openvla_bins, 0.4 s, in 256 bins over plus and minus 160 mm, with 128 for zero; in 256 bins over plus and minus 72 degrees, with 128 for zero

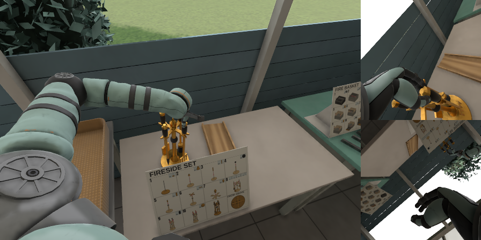R 619 225 328, 73 -46 50, -68 -47 56, 16, tips 13 25 105, 20 54 105, 6 53 105. L 17 12 700, 0 72 69, -15 69 -71, 16, tips 12 -24 104, 20 -53 105, 5 -52 105. Base. Head 32 44. Camera 830, 0 -72 -69

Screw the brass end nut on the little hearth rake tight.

128 128 128 128 128 128 50 128 128 128 128 128 128 128 128 128 127 129 128 127 171 169 3 128 128 128 128 128 128 128 128 128 128 128 128 128 128
